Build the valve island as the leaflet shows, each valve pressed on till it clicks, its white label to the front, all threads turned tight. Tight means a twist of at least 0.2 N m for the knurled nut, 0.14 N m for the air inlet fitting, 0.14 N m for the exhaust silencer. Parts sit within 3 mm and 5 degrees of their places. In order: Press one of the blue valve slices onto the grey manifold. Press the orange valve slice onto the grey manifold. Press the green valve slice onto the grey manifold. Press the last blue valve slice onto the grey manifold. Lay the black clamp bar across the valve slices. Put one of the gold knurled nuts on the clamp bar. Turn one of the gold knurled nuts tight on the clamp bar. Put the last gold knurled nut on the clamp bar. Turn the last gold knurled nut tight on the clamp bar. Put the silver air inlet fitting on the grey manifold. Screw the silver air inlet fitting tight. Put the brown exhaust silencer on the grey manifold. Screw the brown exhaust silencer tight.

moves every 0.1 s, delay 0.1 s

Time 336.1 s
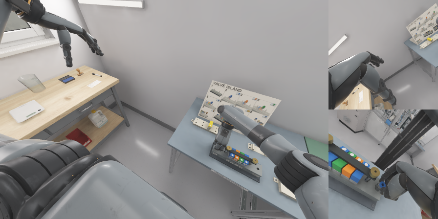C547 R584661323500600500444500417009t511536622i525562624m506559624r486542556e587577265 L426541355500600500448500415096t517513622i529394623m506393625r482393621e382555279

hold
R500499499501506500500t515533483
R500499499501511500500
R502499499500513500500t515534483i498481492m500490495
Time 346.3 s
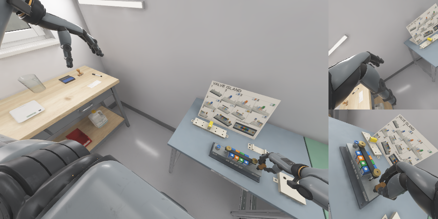C547 R631655292500600501497499600013t517533623i525563625m506562624r487542557e622556195 L426541355500600500448500415096t517513622i529394623m506393625r482393621e382556279

R500505499502500500500
R500505499502500499500
R500505499
R500504499
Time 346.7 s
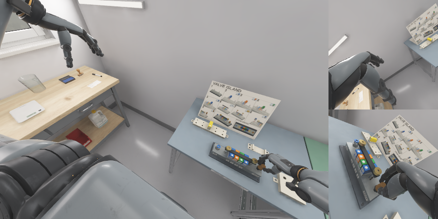C547 R631657292500600504497496600013t517533623i525563625m506562624r487542557e621558194 L426541355500600500448500415096t517513622i529394623m506393625r482393621e382556279

R501503500
hold
R501501501
hold
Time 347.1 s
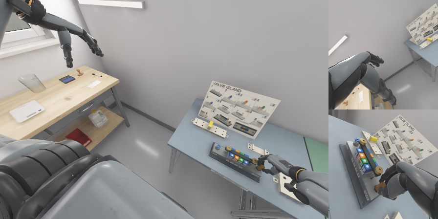C547 R631658292500600504497496600013t517533623i525562625m506562624r487542557e621559194 L427541355500600500448500415096t517513622i529394623m506393625r482393621e382556279

hold
R500502501500510501500t503521493i499488496m500490496r500501500
R500502501500520501500t503522492m500489495
R500501500500524500500t503523492
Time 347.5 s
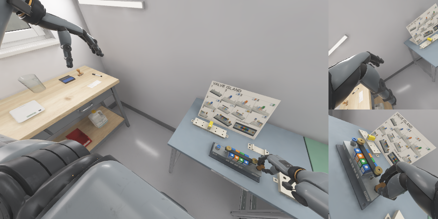C547 R631658292500600504506496600012t517533623i525562624m506561624r486543557e621562193 L427541355500600500448500415096t517513622i529394623m506393625r482393621e382556279

R500501500500525499500
R500502500500532499500i499488496e487533489
R500502501500543500500
R501501501501552500500
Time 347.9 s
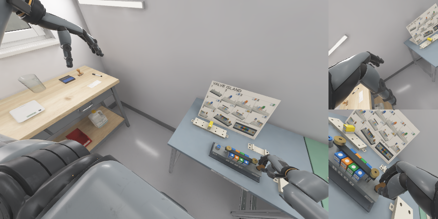C547 R631658292502600503548496588012t517533624i525562625m506561624r486543557e615575186 L427541355500600500448500415096t517513622i529394623m506393625r482393621e382556279

R501501501501556499500e481547519
R502502501500556499500t502512497i500494498m500495498
R502501501500556500500t500501500i500499500m500500501
R501501500499544500500t500499500i500501500m500501500
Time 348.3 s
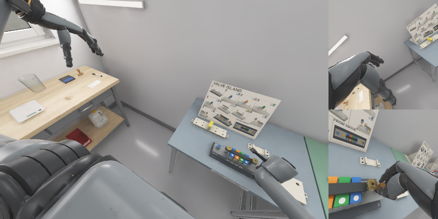C547 R631658292504600502596496527013t517532624i525562624m506561624r486543557e608593193 L427541355500600500448500415096t517513622i529394623m506393625r482393621e382555279

R501502500499522499500i500502500m500502500
Rt500499500i500503500m500502500
Rt501499500i500503500m500503500
Rt501495499i500504500m500505500r500499504
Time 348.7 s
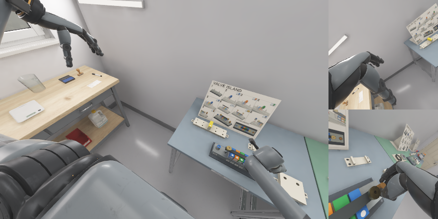C547 R631658292505600500600495497019t516529624i525564625m506563625r486543557e603601202 L427541355500600500448500415096t517513622i529394623m506393625r482393621e382555279

Rt500495499i500503500r500499505
Rr500499505
Rt500499500i500501500r500499505
R500498500500485502500t500501500r500499504e510487487
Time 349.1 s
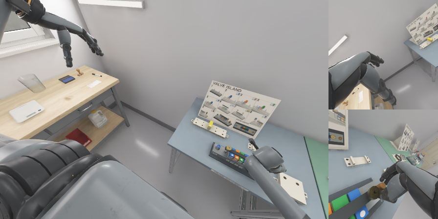C547 R631658292505600500600495497027t517524623i525568625m506568624r487542562e603601202 L426541355500600500448500415096t517513622i529394623m506393625r482393621e382555279

R500496499499461505500r500499503
R500496498499445504500r500499502
R500498498500440502500e521455465
R500499498500441501500
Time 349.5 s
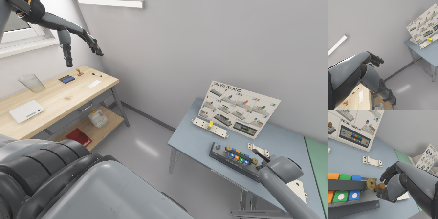C547 R631657292501600500585500553027t517525623i525568625m506568624r487540566e609592192 L426541355500600500448500415096t517513622i529394623m506393625r482393621e382555279

R500499499500442501500
R501499501501450501500t500504500i500495500m500495500
R502498501501463501500
R502498500501472501500t500504500i500495500m500495500
